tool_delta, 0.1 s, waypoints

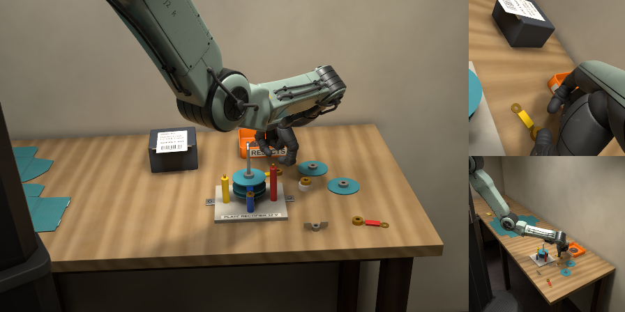R 73 636 1171, -4 100 3, -61 -5 79, 15, tips 23 32 129, 23 80 131, 8 52 89, -13 48 80. Base. Camera 1528, -2 47 88, 100 5 0

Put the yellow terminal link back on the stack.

R492502513499499498501t499500500i500500499m500500500r500500500 B501500499
